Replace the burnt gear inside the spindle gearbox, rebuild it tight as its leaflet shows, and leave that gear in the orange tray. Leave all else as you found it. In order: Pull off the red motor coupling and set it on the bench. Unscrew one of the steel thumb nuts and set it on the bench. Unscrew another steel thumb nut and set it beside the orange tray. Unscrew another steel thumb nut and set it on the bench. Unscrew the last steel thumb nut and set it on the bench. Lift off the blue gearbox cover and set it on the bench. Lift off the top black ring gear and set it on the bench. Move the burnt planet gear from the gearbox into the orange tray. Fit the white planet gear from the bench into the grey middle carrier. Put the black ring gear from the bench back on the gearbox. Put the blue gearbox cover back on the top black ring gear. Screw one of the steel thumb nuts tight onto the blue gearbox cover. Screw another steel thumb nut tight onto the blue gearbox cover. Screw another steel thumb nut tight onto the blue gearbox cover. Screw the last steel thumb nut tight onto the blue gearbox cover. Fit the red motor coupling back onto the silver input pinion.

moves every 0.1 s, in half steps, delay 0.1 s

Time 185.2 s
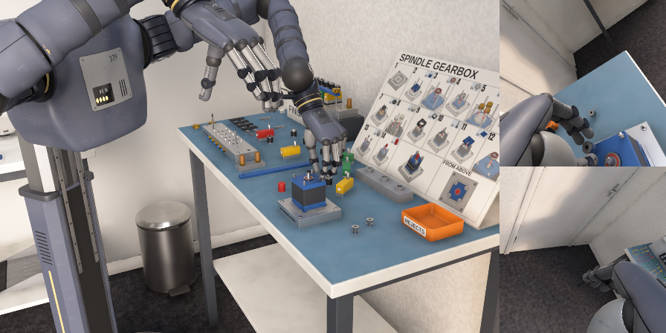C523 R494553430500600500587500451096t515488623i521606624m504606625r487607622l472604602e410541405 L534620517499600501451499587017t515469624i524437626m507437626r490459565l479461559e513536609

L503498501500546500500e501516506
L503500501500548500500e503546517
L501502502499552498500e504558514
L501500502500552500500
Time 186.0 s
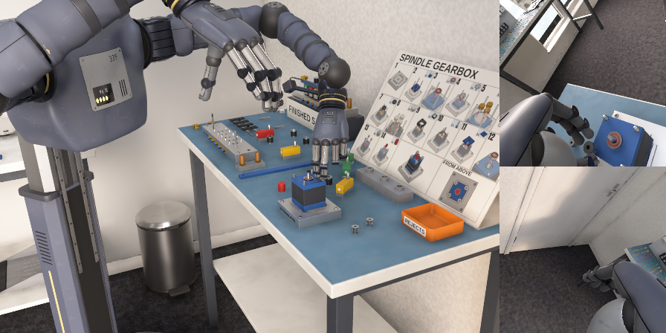C523 R494553430500600500587500451096t515488623i521606624m504606625r487607622l472604602e410541405 L535620517500600501532499595017t515469624i524437626m507437626r490459566l479461559e515549609

L502500499498600501500
L501500497500606500500e521514402
L499502498502610499500
L499502498502610499500e507502394
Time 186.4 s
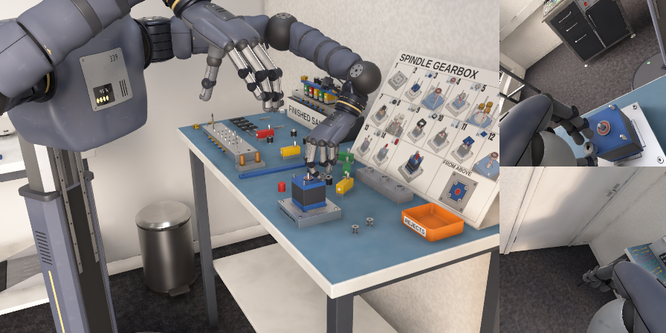C523 R494553431500600500587500451096t515488623i521606624m504606625r487607622l472604602e410541405 L535620517500600500589501546017t515469624i524437626m507437626r490459566l479461559e519554593

L500504500502608499500
L503504501502594499500
L502504499502566499500
L503504501501538497500e497492471
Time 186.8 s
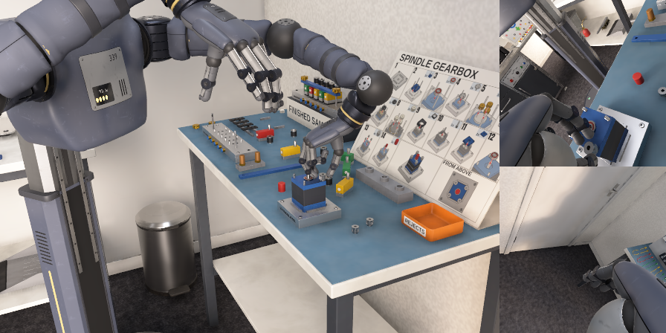C523 R494553430500600500587500451096t515488623i521606624m504606625r487607622l472604602e410540405 L535621517499600499597501474017t515469624i524437626m507437626r490459566l479461559e520555572

L501502502501516497500
L501500502502504499500
hold
L500500500
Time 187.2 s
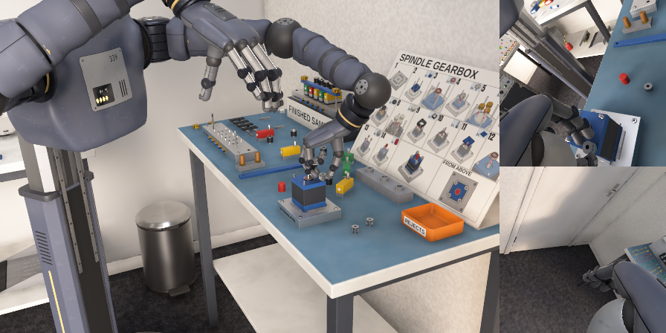C523 R494553430500600500587500451096t515488623i521606624m504606625r487607622l472604602e410541405 L535621517499600500593501463017t515469624i524437626m507437626r490459566l479461559e519555569

hold
hold
L500500500
L500502500
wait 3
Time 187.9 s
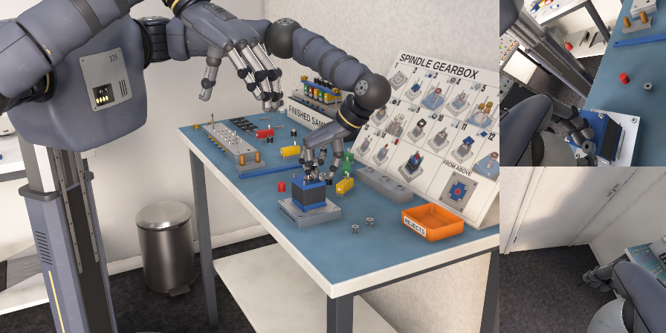C523 R494553430500600500587500451096t515488623i521606624m504606625r487607622l472604602e410541405 L535622517499600500593501463017t515469624i524437626m507437626r490459566l479461559e519555568

L498500501500498500500t500496501i500506500m500506500
L498500501500494500500
L500498500500486500500t500495500i500506500m500506500
L500498500500472500500t500499499i500506499m500506499
L501500502499440498500t500495499i499503499m500502499
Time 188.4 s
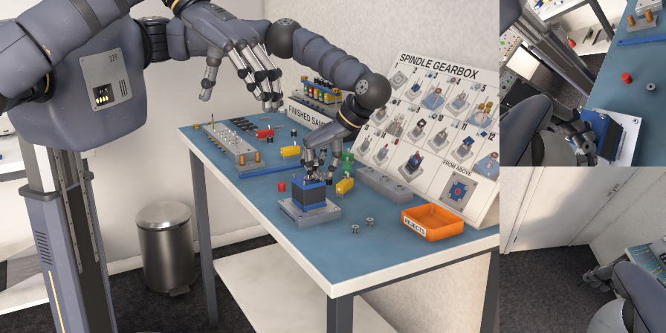C523 R494553430500600500587500451096t515488623i521606624m504606625r487607622l472604602e410541405 L535621517499600500595501468010t515467625i524442626m507442626r490459566l479461559e520555569

L501500502499408498500t501491497i499504498m499503498r500500499l500500499e505500576
L501500502500392500500t502486496i498505498m499504497r500500497l500500497
L499500503500390500500t502486496i498506498m499505497e493492604
L498498501498390501500r500500497l501500497
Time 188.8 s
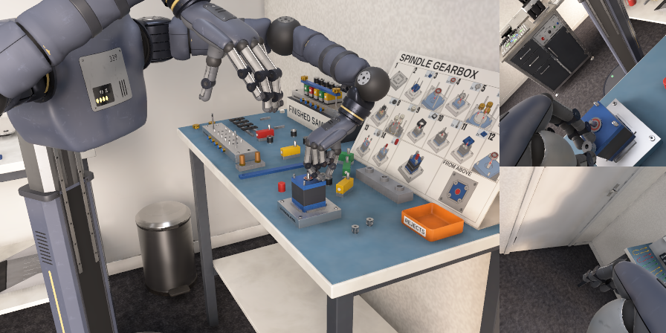C523 R494553430500600500587500451096t515488623i521606624m504606625r487607622l472604602e410541405 L535622517500600501596499529007t514465624i524443626m506443625r490459564l479461558e520555584

L498498501498392501500t503488497r500500497e481484602
L498498501499400498500t503488496i499507497l501499498
L498498501499408498500r500500497l500500498
L497500499497420499500e483460542
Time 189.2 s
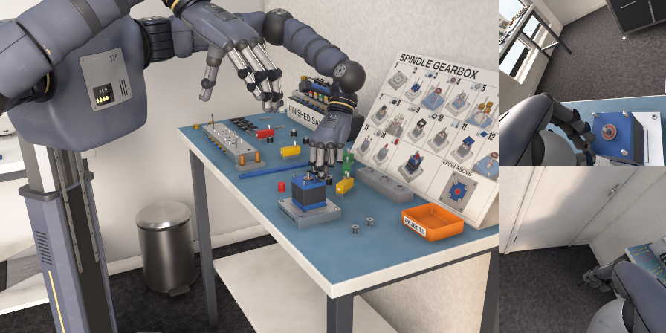C523 R494553431500600500587500451096t515488623i521606624m504606625r487607622l472604602e410541405 L535622517500600501546499589006t514464625i524443626m506443625r490460561l479460555e516552605

L497498499497436499500m500506498r500499497l500500498
L497498499500446500500
L497498499500450500500e495454499
L497498499500452500500i498506498r499499499l500499499e495460496
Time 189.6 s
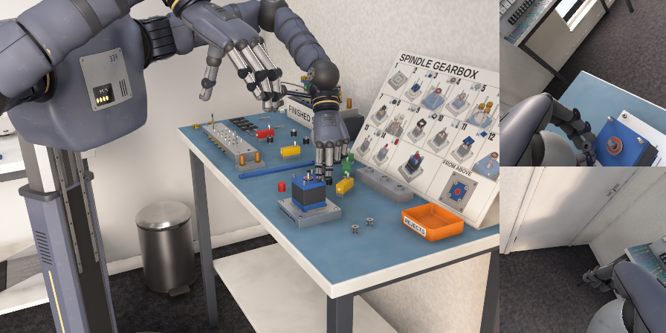C523 R494553430500600500587500451096t515488623i521606624m504606625r487607622l472604602e410541405 L535622517500600501495499600006t514465624i524444625m506443625r490459557l479460553e514544611

L497500499500452500500e498492504
L497500499500450500500e499516510
L497500499502450499500r500499499l500499499e501534513
L497500499502448499500e502544508
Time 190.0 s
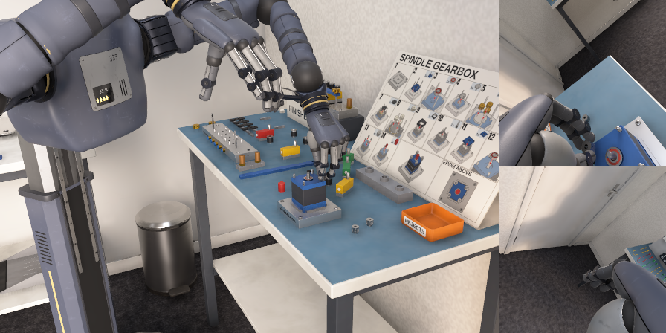C523 R494553430500600500587500451096t515488623i521606624m504606625r487607622l472604602e410541405 L535622517499600500459500591006t514465624i524443625m506443625r490458557l478459552e513541612

L498500501502432499500e507544489
L498498501502412499500
L500498500502400499500
L499500498502394499500e527512412
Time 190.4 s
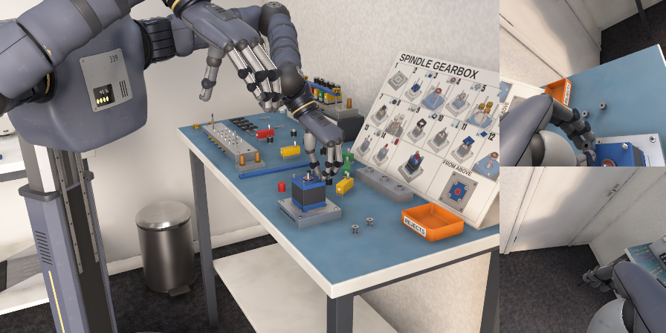C523 R494553430500600500587500451096t515488623i521606624m504606625r487607622l472604602e410541405 L535621517499600500419499558006t514464624i524443625m506443626r490457556l478458551e515549609

L499500498502390499500
L500498500503390498500e520516396
L500498500503390498500
L500500500503390501500e506508404
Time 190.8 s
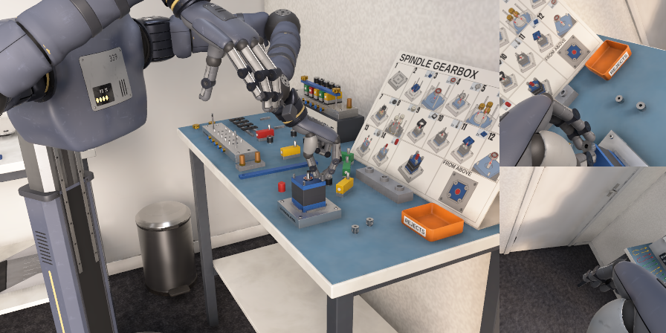C523 R494553430500600500587500451096t515488623i521606624m504606625r487607622l472604602e410541405 L535621517499600499402499481006t515465624i524443625m506444625r490457556l478458551e520552590

Re500500500 L500500500503392501500e500478405
Re500496500 L500498500504392500500e493456409
L500498500503410501500e491456429
L500498500503438501500e492472454
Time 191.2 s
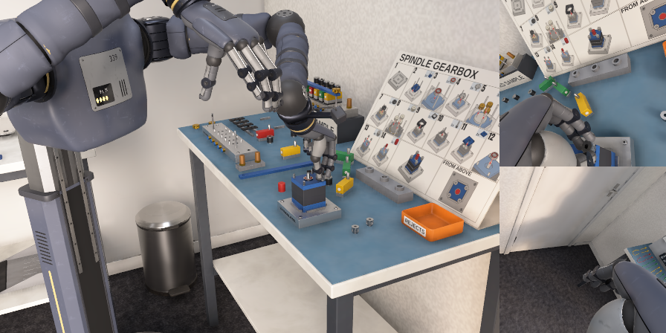C523 R494553430500600500587500451096t515488623i521606624m504606625r487607622l472604602e410540405 L535622517500600499448500415006t515465624i524443625m506444625r490457556l478458551e520549571

L501498502501466502500
hold
hold
hold
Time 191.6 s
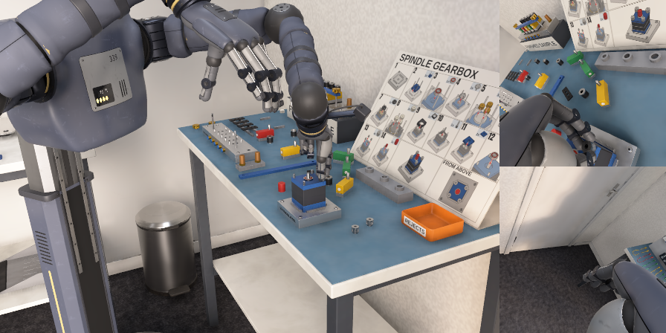C523 R494553430500600500587500451096t515488623i521606624m504606625r487607622l472604602e410540405 L535621517499600500476500403006t515465624i524443625m506444625r490457556l478458551e519546565

L500498500t502489497i498507498m500505498
L500496500500502500500t501495499i499504499m500502499
L500496500499506498500t500501500i501500500m500500499
L500494500499518498500t500501500i500498500m500498500
L500494500500536500500t500502500i500497500m500497500e500480512
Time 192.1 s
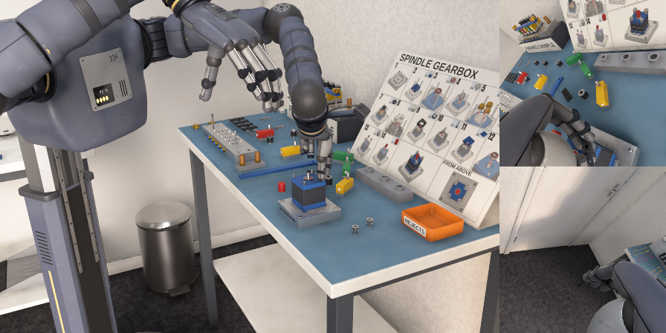C523 R494553430500600500587500451096t515488623i521606624m504606625r487607622l472604602e410540405 L535621517500600500474500403008t514466625i524443626m506443625r490457556l478458551e519546565

L500496500500566500500t500503500i500496500m500496500
L498498501500594500500
L498498501500606500500e500468560
L499498503500606500500i500499500m500498500r500501502l500501502
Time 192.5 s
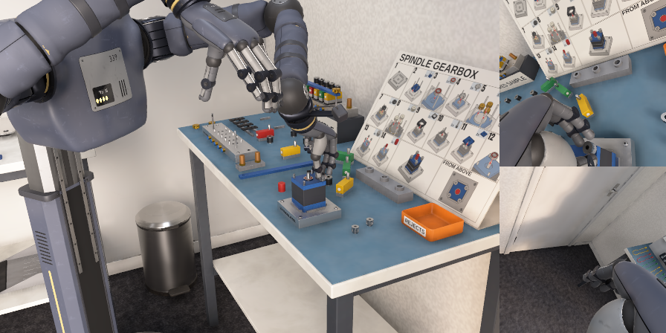C523 R494553430500600500587500451096t515488623i521606624m504606625r487607622l472604602e410540405 L535620517500600500432500427015t514469625i524439626m506439625r490457556l478458551e519541571

L499500503498606501500r500501504l501502503e496478584
L498500501498608501500t501500500r500503505l501502505
L498500501500608500500r500501506l500501503e488514607
L499500503500606500500l500500502
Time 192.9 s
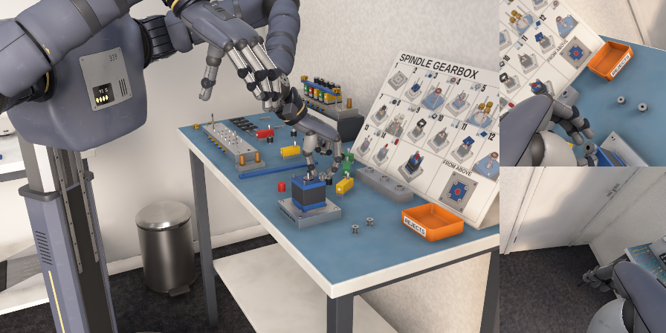C523 R494553430500600500587500451096t515488623i521606624m504606625r487607622l472604602e410540405 L535620517500600500400500501017t515470625i524438626m506437625r490459560l479460554e518536589

L499500503498600501500r500499503l500500502
L501500502498592501500r500500502e479492563
L501500502498578501500r500500502l500500502
L502500499498560501500
